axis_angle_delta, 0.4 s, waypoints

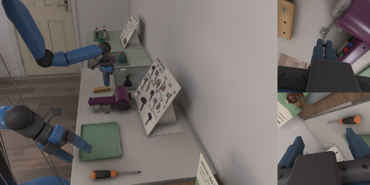R 486 -328 214, 68 13 -72, -73 21 -65, 94. L 464 387 110, 0 0 -100, 51 -86 0, 8. Base. Camera 711 -944 802, -3 87 -49, 100 4 1

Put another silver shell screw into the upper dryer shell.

right position: 0.0 0.0 0.1
left position: 4.3 -7.8 1.0; rotation: -0.03 0.01 -1.00 16.3; gripper: 0.0
base: 0.1 0.0 0.0
